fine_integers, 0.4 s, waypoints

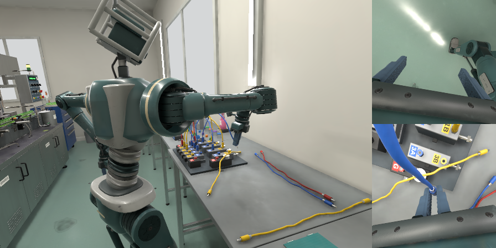R 544 -159 982, 0 24 -97, 100 3 1, 12. L 89 404 790, 0 -2 -100, 0 -100 2, 110. Base. Camera -364 -677 1332, 70 68 -22, 68 -73 -6
54386,-15886,98238,-20581,-21276,-2600,1203,8860,40382,79044,31257,12,-16,11000,0,0,0

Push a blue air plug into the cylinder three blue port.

52250,-8079,98231,-18215,-18365,-6489,0,8853,40354,79104,31411,41,-8,11000,12,11,0
